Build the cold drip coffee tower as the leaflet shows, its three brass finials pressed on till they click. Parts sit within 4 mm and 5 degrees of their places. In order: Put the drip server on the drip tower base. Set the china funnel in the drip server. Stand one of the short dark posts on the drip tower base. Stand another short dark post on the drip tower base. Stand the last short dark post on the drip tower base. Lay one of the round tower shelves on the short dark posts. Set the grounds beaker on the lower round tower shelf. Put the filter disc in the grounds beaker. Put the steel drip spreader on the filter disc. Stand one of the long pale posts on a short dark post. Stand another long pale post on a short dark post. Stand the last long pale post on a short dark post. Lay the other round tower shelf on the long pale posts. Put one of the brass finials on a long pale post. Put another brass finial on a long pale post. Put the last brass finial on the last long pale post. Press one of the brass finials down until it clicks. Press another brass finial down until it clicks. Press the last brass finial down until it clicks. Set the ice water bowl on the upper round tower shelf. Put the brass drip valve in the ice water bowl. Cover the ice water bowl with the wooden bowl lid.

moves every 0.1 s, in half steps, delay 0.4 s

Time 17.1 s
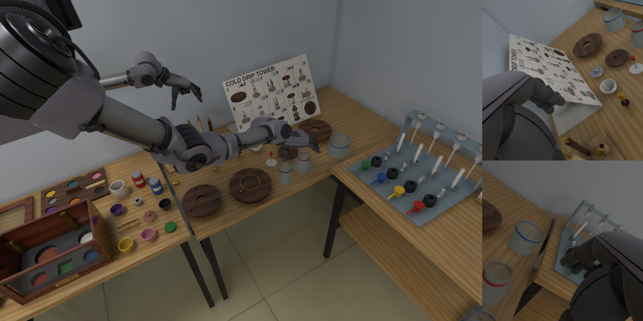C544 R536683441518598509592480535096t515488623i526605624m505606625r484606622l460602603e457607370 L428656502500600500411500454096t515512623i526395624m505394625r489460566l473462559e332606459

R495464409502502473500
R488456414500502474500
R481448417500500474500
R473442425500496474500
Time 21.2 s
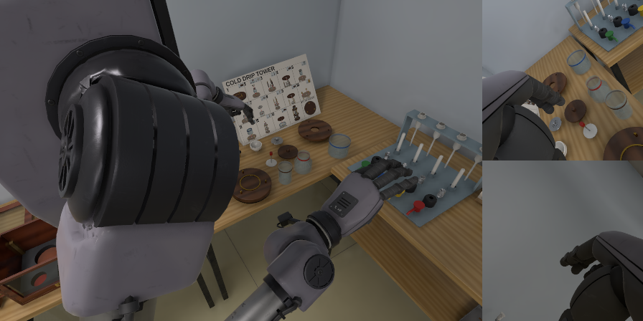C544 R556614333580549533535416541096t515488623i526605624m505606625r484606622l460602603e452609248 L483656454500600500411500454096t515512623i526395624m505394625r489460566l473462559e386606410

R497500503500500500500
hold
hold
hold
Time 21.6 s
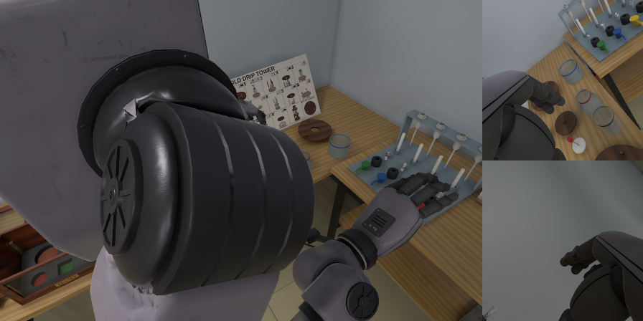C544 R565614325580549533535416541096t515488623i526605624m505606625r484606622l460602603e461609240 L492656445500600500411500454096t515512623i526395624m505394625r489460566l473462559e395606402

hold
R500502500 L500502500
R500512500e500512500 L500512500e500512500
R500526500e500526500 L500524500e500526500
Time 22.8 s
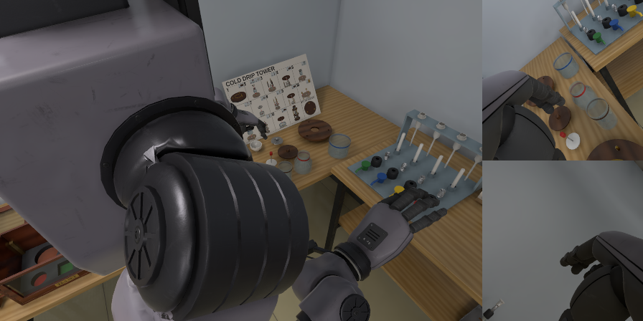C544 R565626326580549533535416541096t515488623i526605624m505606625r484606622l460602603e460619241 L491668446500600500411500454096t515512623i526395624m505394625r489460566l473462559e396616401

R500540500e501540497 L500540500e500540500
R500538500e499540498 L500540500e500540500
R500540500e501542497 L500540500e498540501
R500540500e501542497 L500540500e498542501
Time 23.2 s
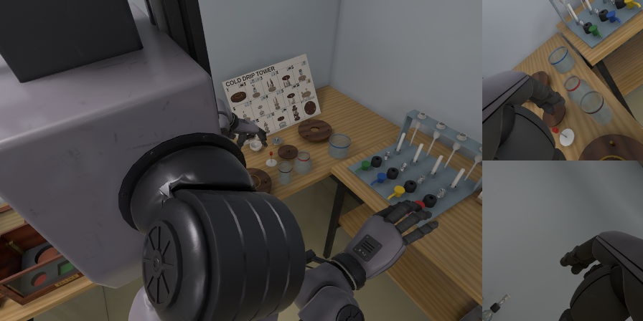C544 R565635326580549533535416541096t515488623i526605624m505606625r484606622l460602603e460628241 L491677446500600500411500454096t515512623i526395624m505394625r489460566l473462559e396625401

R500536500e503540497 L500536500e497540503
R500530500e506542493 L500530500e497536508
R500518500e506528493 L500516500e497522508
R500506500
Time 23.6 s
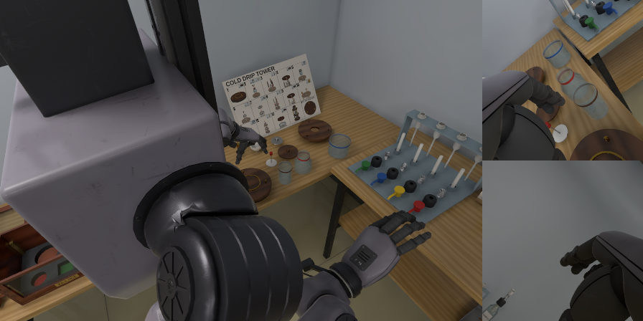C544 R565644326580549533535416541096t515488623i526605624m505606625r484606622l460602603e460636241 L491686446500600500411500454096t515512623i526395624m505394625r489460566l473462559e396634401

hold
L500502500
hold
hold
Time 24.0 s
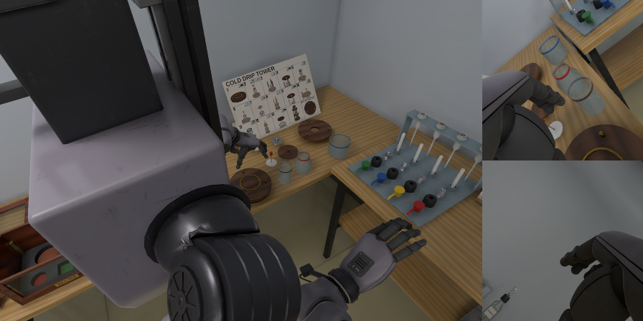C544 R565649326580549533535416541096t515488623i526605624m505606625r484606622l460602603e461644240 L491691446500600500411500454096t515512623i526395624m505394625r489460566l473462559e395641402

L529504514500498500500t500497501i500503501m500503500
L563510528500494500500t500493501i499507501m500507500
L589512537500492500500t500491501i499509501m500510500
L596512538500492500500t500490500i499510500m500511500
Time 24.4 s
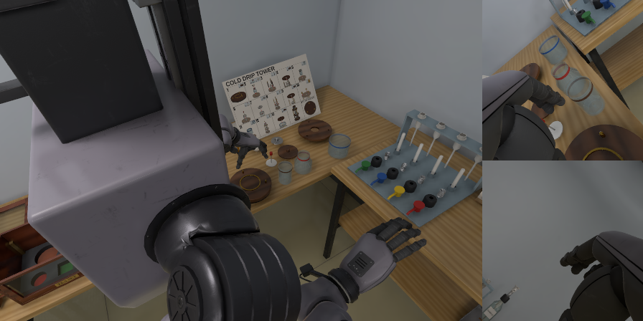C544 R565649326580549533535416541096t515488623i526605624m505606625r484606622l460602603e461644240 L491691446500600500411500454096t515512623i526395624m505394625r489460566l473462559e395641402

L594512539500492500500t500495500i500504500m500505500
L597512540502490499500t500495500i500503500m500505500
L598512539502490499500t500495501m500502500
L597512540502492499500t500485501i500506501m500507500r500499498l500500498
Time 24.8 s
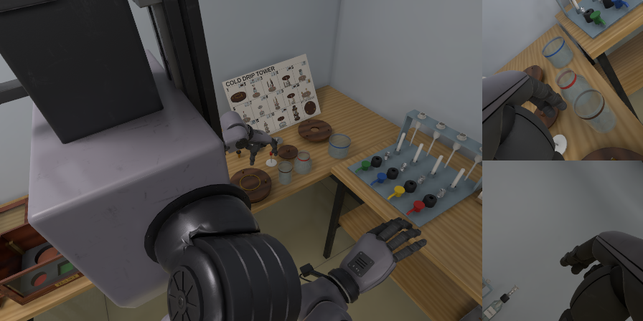C544 R565649325580549533535416541096t515488623i526605624m505606625r484606622l460602603e460644240 L505693452500600500413500450086t515504624i525404626m505403625r489460566l473462559e410649400

L597514542502492499500t500499500i500501500m500501500r500499500l500501500
L592512540503490501500t500497500i500501500m500503500l500500501
L576510532503492501500t500506499i500499499m500498500r500500501l500500501
L557508524502494499500
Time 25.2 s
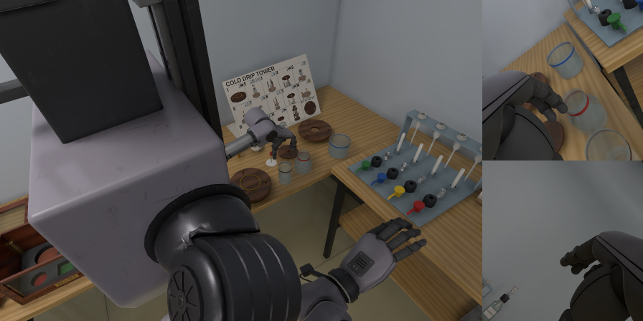C544 R565649326580549533535416541096t515488623i526605624m505606625r484606622l460602603e460644240 L526696461500600499417500444073t515496625i525408626m505409625r489460566l473462559e437654399

L530506516
hold
L498502501500500500500
hold
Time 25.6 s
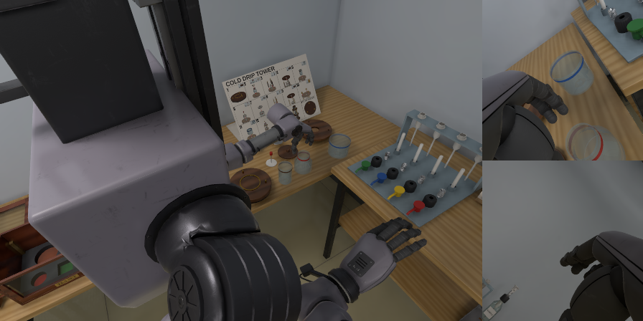C544 R565649326580549533535416541096t515488623i526605624m505606625r484606622l460602603e460644240 L544698469500600500420500440069t515494625i524410626m505411625r489459566l473463560e460649402

hold
hold
hold
L498500501
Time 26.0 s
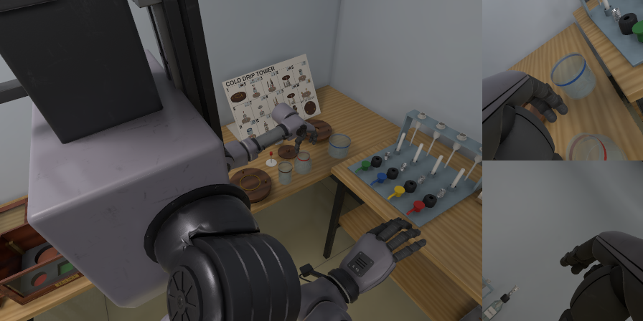C544 R565649326580549533535416541096t515488623i526605624m505606625r484606622l460602603e460644240 L546699470500600500421500439072t515497624i524410625m505410625r489459566l473463560e465648403

hold
hold
L500502500
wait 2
L499520503t500496500i500504500m500503500
L499542503t500497500i500501500m500501500
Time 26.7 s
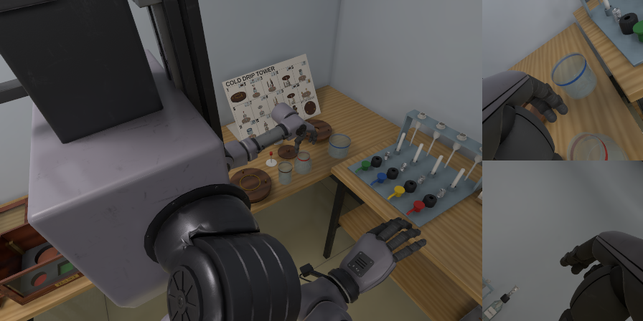C544 R565649326580549533535416541096t515488623i526605624m505606625r484606622l460602603e461644240 L546699470500600500421500439072t515497624i524410625m505410625r489459566l473463560e465648403

L500552500500498500500t500490500i500505500m500505499r500500499l500500499
L499548498t500498500i500503500m500502500r500501500l500499500
L500540500t500495500i500503500m500503500l500499500
L498528501t500502500l500500501
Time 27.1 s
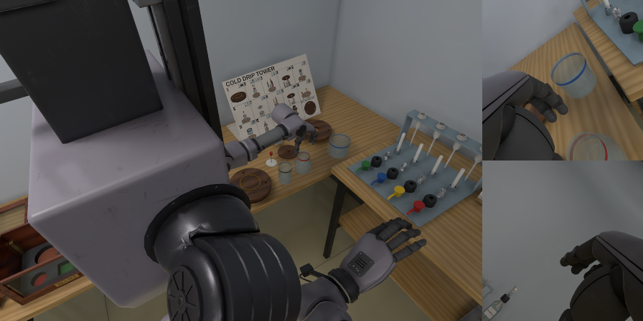C544 R565649326580549533535416541096t515488623i526605624m505606625r484606622l460602603e461644240 L546701470500600500421500439070t515496624i524411625m505410625r489459566l473463560e465647403

L500514500
hold
hold
Lt500498500i500502500m500502500
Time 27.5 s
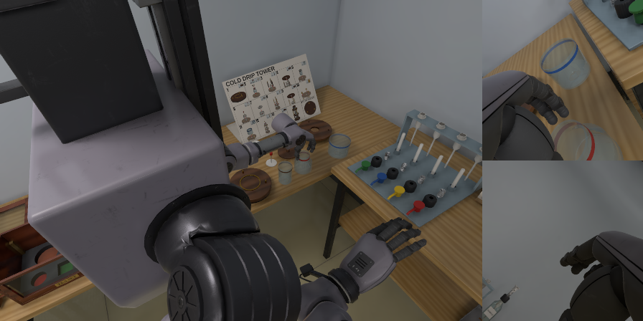C544 R565649326580549533535416541096t515488623i526605624m505606625r484606622l460602603e460644240 L546711470500600500421500439061t515490624i524415625m505414625r489460566l473462559e467647403

Lt500494500i499505500m500505500
Lt500491500i499508500m500508500
Lt500489500i499510500m500510500
Lt500490500i499511500m500511500
Lt500497500i500501500m500500499l500500499
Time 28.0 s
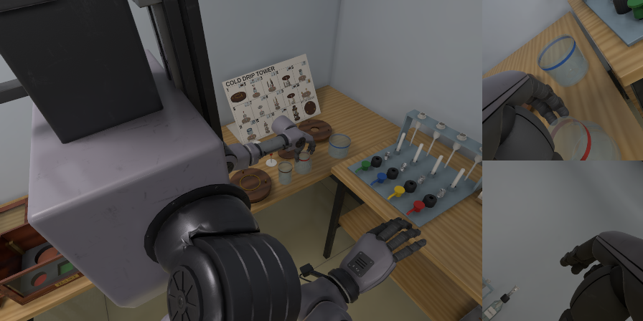C544 R565649326580549533535416541096t515488623i526605624m505606625r484606622l460602603e461644240 L546712470500600500421500439061t515491624i524416625m505415625r489460566l473462560e468647403

Lt501488498i500504499m500502498r500499498l500500497
Lt502479495i499507498m500506497r500500497
Lt502479496i499510498m500508498r500500497l500500497
Lt502479496i499514498m500511498r500500497l500500498
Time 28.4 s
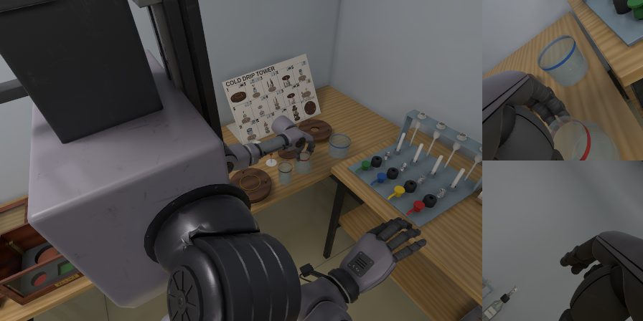C544 R565649326580549533535416541096t515488623i526605624m505606625r484606622l460602603e461644240 L546712470500600500421500439046t515485625i523424626m505424626r489460566l473462560e468647403

Lr500500497l500500498
Lr500500497l500500498
Li499512498r500500497l500500498
hold
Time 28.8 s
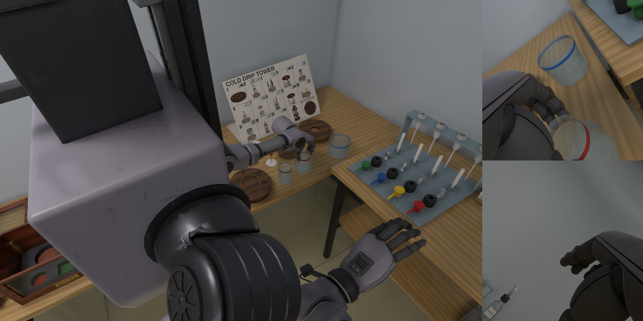C544 R565649326580549533535416541096t515488623i526605624m505606625r484606622l460602603e461644240 L546713470500600500421500439045t515482624i523422625m505423625r489460563l473462556e468647403

Lt502478495r500499497l500499498
hold
L503498501
Lr500499499l500499499
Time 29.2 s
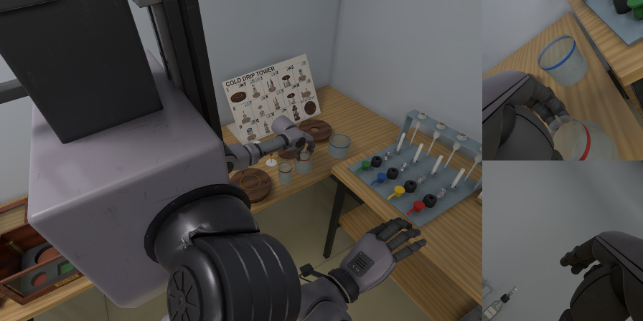C544 R565649326580549533535416541096t515488623i526605624m505606625r484606622l460602603e461644240 L546713470500600500421500439044t515483624i523423625m505424625r489460559l473462554e468647403

hold
hold
L490470502
L474442506
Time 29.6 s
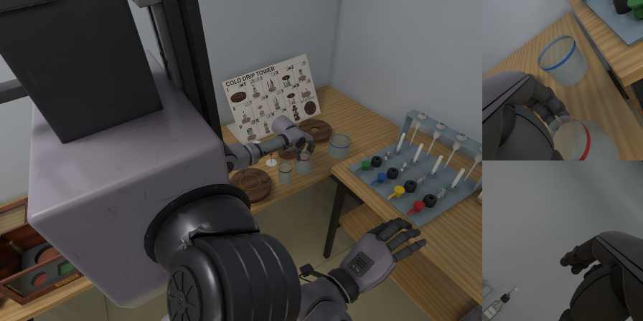C544 R565649326580549533535416541096t515488623i526605624m505606625r484606622l460602603e461644240 L546712470500600500421500439044t515483624i523423625m505424625r488459557l473461552e468647403

L443438515
L419450518500498500500
L407454515500496500500
L408458508498492501500
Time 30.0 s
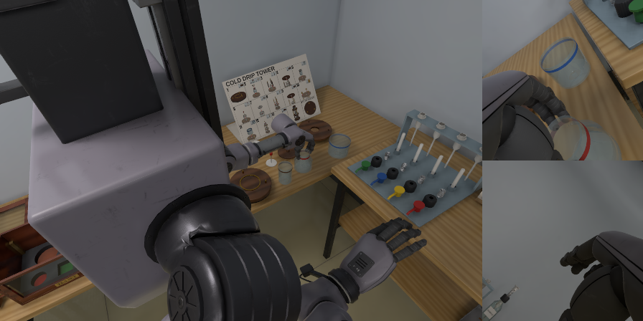C544 R565649325580549533535416541096t515488623i526605624m505606625r484606622l460602603e461644240 L545708470500600500421500439044t515483624i523423625m505424625r488458556l472460552e467647403

L417462498498486501500
L426468487500482500500
L428476473500478500500r500499500l500499499
L425486460498474501500
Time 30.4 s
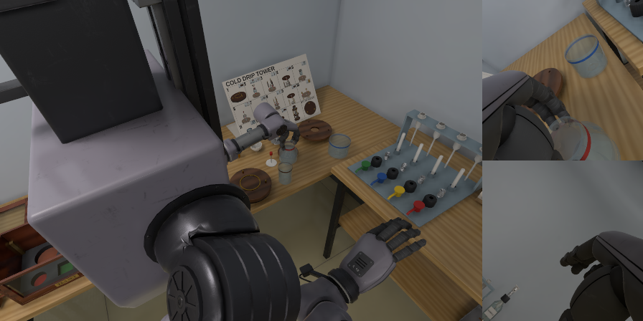C544 R564649326580550533535416541096t515488623i526605624m505606625r484606622l460602603e461644240 L528697473500600501423501437044t515482624i523423625m505423625r488458556l472460552e449651406

L424500447498470501500
L423514439500468500500
L422524432500468500500
L428526435498470501500
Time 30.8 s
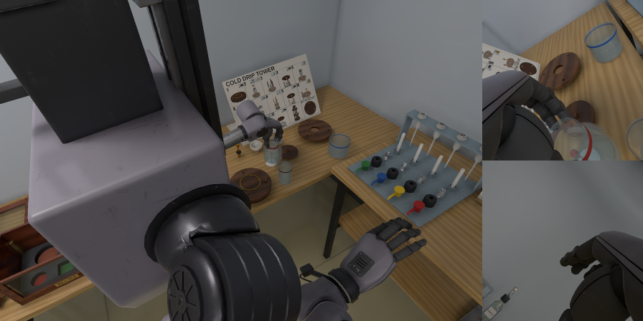C544 R565649326580549533535416541096t515488623i526605624m505606625r484606622l460602603e461644240 L511691469501600501433501426044t515482624i523423625m505423625r488458556l472460551e430651406

L441522446499476503500
L457518459501482502500
L478510479500490500500
hold
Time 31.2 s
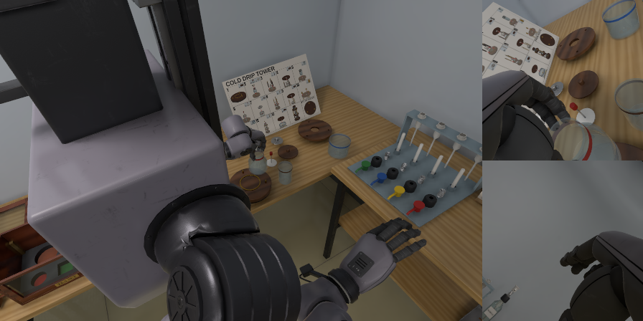C544 R565649325580550533535416541096t515488623i526605624m505606625r484606622l460602603e461644240 L495694456501600500452501413044t515482624i523423625m505423625r488457556l472460551e414652394

L501498502
hold
L500502500
L500514500498500501500
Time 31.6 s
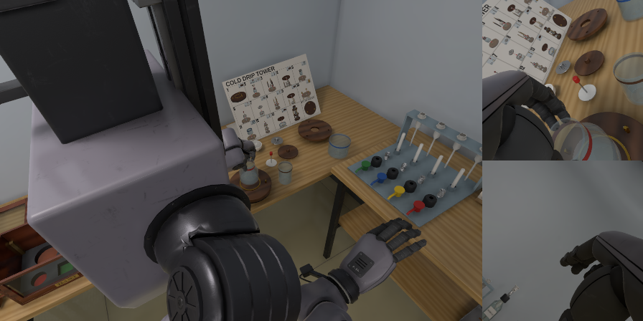C544 R565649325580549533535416541096t515488623i526605624m505606625r484606622l460602603e461644240 L487697448500600500462501408044t515482624i523423625m505423625r488457556l472460551e408652382

L501524502496500500500
L500528500
L498526501499500498500
L500522500
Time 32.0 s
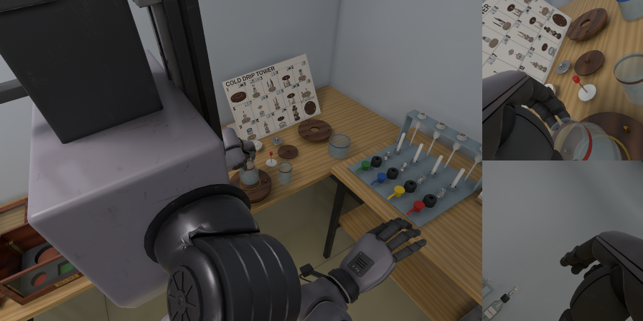C544 R565649326580549533535416541096t515488623i526605624m505606625r484606622l460602603e461644240 L487697449500600500462500408044t515482624i523423625m505423625r488457556l472460551e408652382

L500516500
L500510500
hold
hold
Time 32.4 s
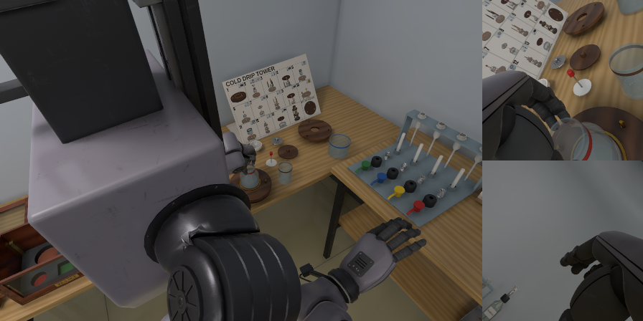C544 R565649326580549533535416541096t515488623i526605624m505606625r484606622l460602603e460644240 L487703449501600498462499408044t515482624i523423625m505423625r488457556l472460551e408652382

L499490498
L499476498
L500478500
hold
hold
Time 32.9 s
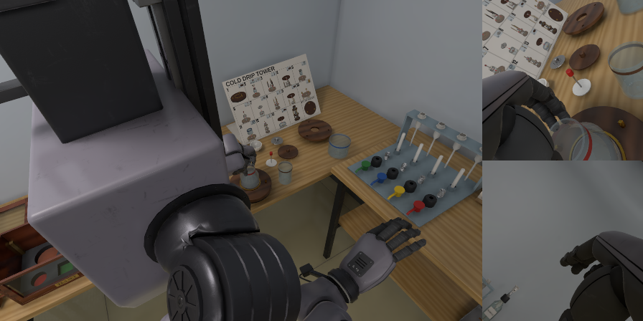C544 R565649326580549533535416541096t515488623i526605624m505606625r484606622l460602603e460644240 L487704449501600499462500408044t515484624i523424625m505425625r488457556l472460551e409652382

hold
L501508502
L501516502
L500518500
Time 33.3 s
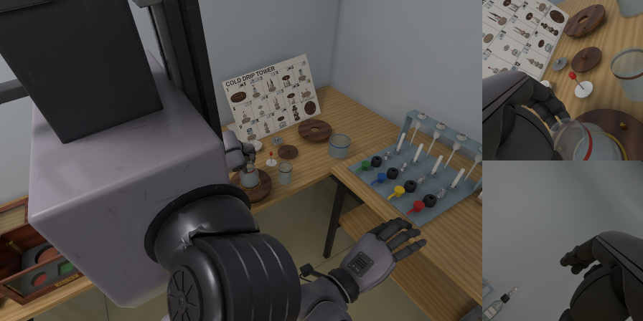C544 R565649326580549533535416541096t515488623i526605624m505606625r484606622l460602603e461644240 L487701448501600498462499408044t515483624i523424625m505424625r488457556l472460551e408652383

L500514500
L500508500
hold
L498506501500500500500
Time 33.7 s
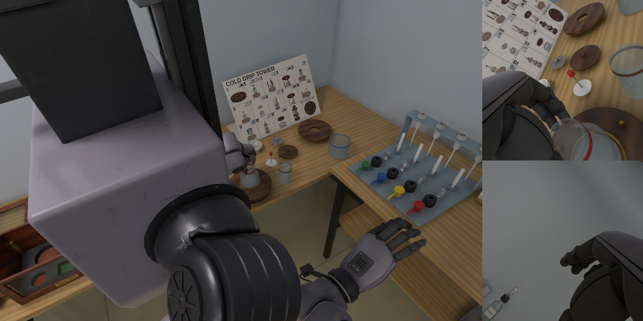C544 R565649326580549533535416541096t515488623i526605624m505606625r484606622l460602603e461644240 L487703449501600498462499408044t515483624i523424625m505424625r488457556l472460551e408652382

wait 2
L500488500
L500474500
L500476500
hold
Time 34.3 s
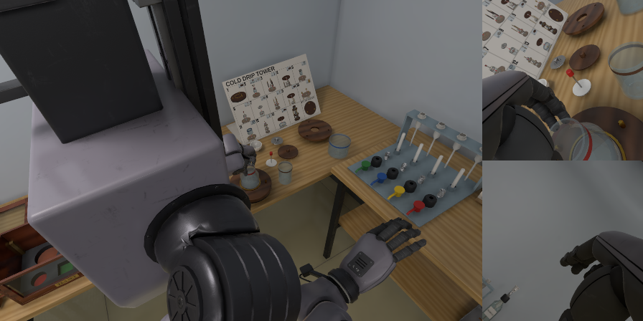C544 R565649326580549533535416541096t515488623i526605624m505606625r484606622l460602603e460644240 L487704449502600499462500408044t515484624i523424625m505424625r488457556l472460551e408652382

hold
hold
L500510500
L500520500
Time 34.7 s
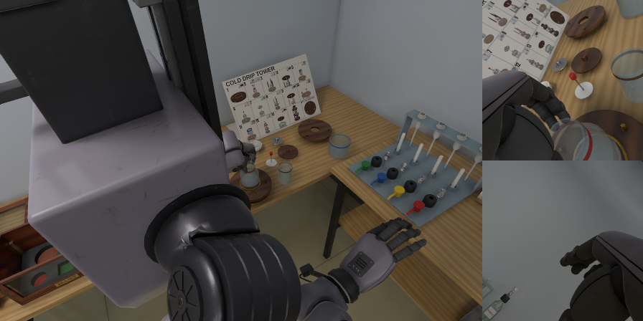C544 R565649326580549533535416541096t515488623i526605624m505606625r484606622l460602603e461644240 L487700449501600499462499408044t515483624i523424625m505424625r488457556l472460551e408652383

L500522500
L500516500
R500500500
hold
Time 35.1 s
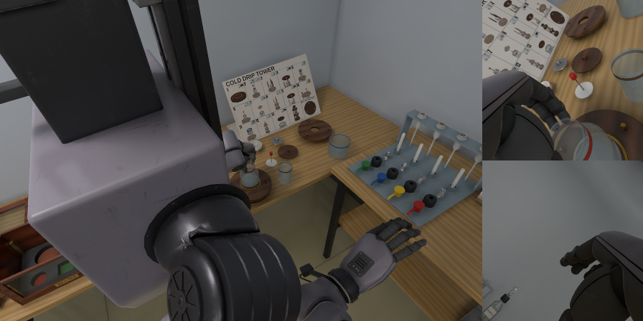C544 R565649326580549533535416541096t515488623i526605624m505606625r484606622l460602603e461644240 L487701449501600499462499408044t515483624i523424625m505424625r488457556l472460551e408652382

hold
L500506500t502488498i500505499m500505499
Lt500499500i500500501m500501500
Lt500501500i500499500m500499500
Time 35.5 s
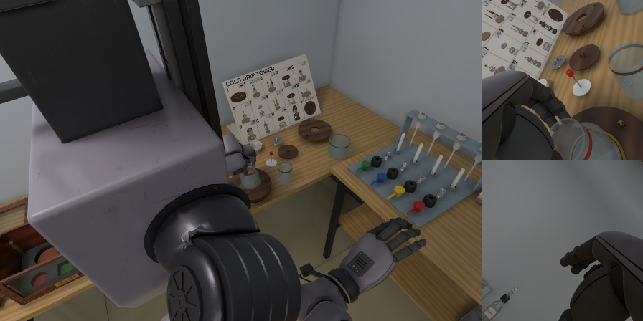C544 R565649326580549533535416541096t515488623i526605624m505606625r484606622l460602603e460644240 L487704449502600499462500408044t515483624i523424625m505424625r488457556l472460551e409652382

Li500499500
Li500499500m500499500
Lt500501500i500499500m500499500
Lt500505500i500495500m500495500
Lt500507500i501494500m500492500r500502504l500501504
Lt500504500m500494500r500501505
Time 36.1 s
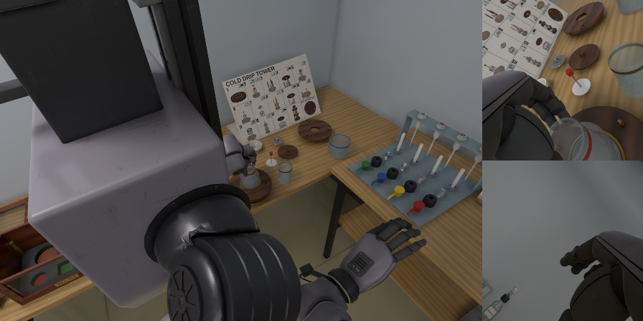C544 R565649326580549533535416541096t515488623i526605624m505606625r484606622l460602603e460644240 L487704449501600499462499408048t515486624i523423625m505423625r488457556l472460551e409652382

Lr500501505l500501504
Lr500501505l500501504
Lt500499500r500501505l500501504
L500482504t500502500i500497500m500497500l500501504
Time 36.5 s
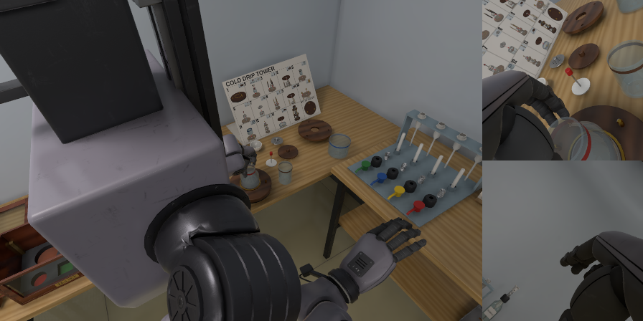C544 R565649325580549533535416541096t515488623i526605624m505606625r484606622l460602603e461644240 L487705449501600499462499408059t515491624i524417625m505417625r488459558l472460553e409652382

L500452511t500506500i501493500m500494500l500501502
L504442537500502500500t500507500i501492500m500493500
L513458573500506500500
L517476599500508500500i500498500
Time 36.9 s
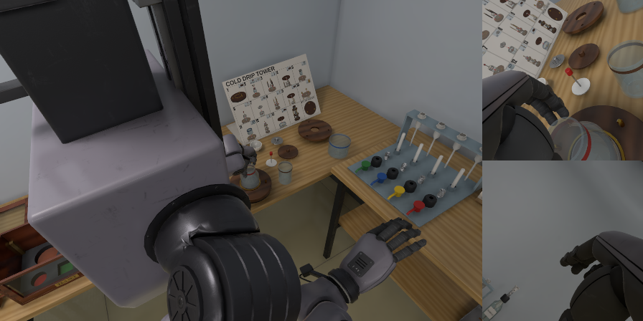C544 R565649325580549533535416541096t515488623i526605624m505606625r484606622l460602603e461644240 L487704449501600499462499408060t515491624i524416625m505415625r489460565l473462558e409652382

L517486610503510501500
L517500605503510501500
L517514603500508500500
L518526601500508500500
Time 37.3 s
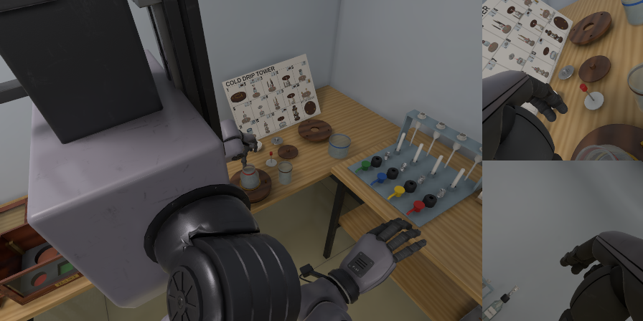C544 R565649325580549533535416541096t515488623i526605624m505606625r484606622l460602603e461644240 L489695459501600499459499409075t515498624i525408625m505408625r489460566l473462559e407650393

L516538597503508501500
L515548593503508501500
L515554589502508499500
L514554576502506499500
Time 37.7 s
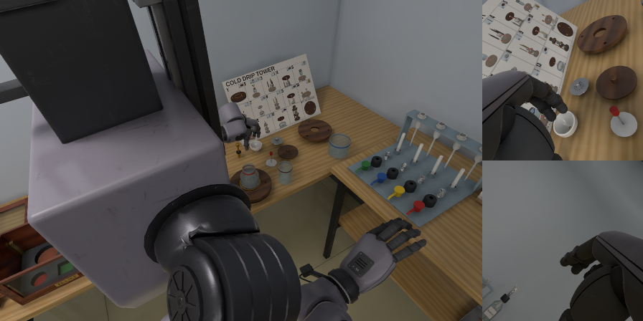C544 R565649325580549533535416541096t515488623i526605624m505606625r484606622l460602603e461644240 L492696482501600499453499412075t515498624i525408625m505408625r489460566l473462559e412644412

L510550556503504501500
L507536527503504501500
L501520508
L500508500
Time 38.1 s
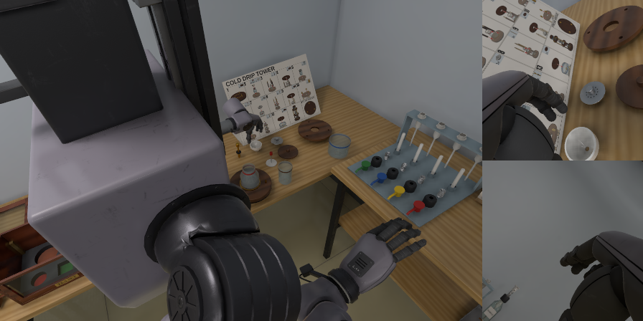C544 R564649326580549533535416541096t515488623i526605624m505606625r484606622l460602603e460644240 L495706503501600499448499415076t515498624i525408625m505408625r489460566l473462559e427643421

hold
hold
hold
hold
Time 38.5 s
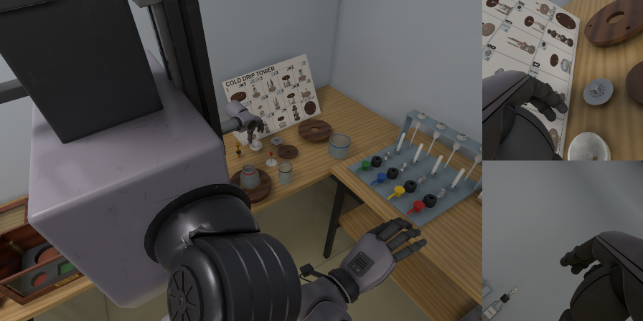C544 R565649325580549533535416541096t515488623i526605624m505606625r484606622l460602603e460644240 L496711508500600500446500416076t515498624i525408625m505408625r489460566l473462559e438642424

L499502498
hold
hold
hold
L499522498t500496500i500503500m500504500
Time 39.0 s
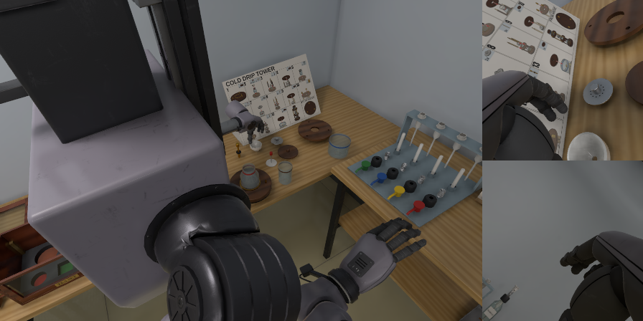C544 R565649326580549533535416541096t515488623i526605624m505606625r484606622l460602603e461644240 L496712508500600500446500416076t515498624i525408625m505408625r489460566l473462559e438642424

L499544498500498500500i500501500m500502500
L499552498t501491500i500504500m500504500r500500498l500500499
L500546500t500499500i500502500m500501500r500501500l500500501
L499538503t500501500i500502500r500500501l500500501
L501526502
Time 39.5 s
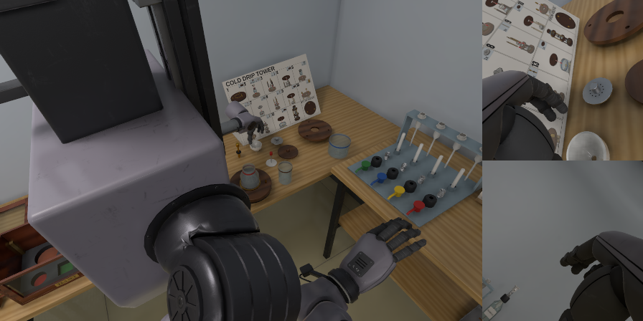C544 R564649326580549533535416541096t515488623i526605624m505606625r484606622l460602603e461644240 L496713508500600500446500416074t515498624i525408625m505409625r489460566l473462559e439642423

L500514500
L499506498
hold
Lt500498500i500502500m500502500
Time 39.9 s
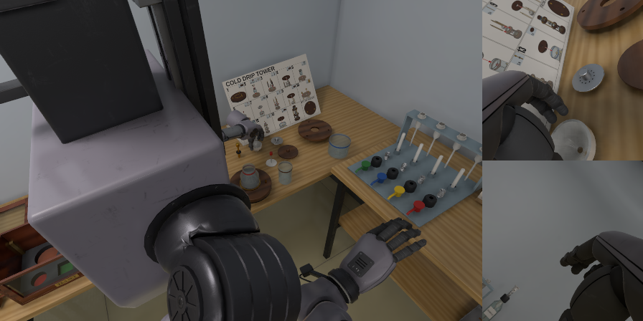C544 R565649325580549533535416541096t515488623i526605624m505606625r484606622l460602603e460644240 L496723508500600500447500415067t515493624i524411625m505411625r489460566l473462560e447641423

Lt500494500i500505500m500505500
Lt500491500i499508500m500509500
Lt500489500i499510500m500510500
Lt500490500i499511500m500511500
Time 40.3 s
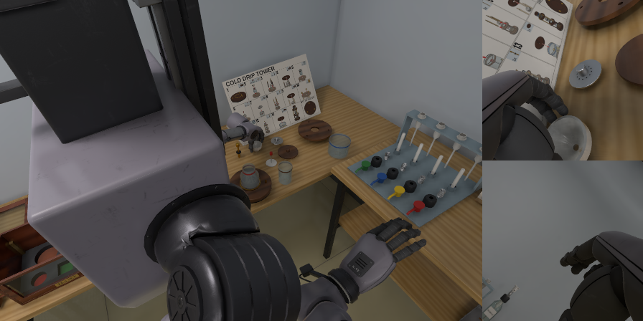C544 R565649326580549533535416541096t515488623i526605624m505606625r484606622l460602603e460644240 L496725508500600500447500415068t515494624i524412625m505411625r489460566l473462560e449641423

Lt500498500i500500499m500499500r500500499l500500499
Lt501491499i500501499m500501499r500500497l500500498
Lt502485498i500503499m500503498l500500497
Li500506500m500506499r500500497
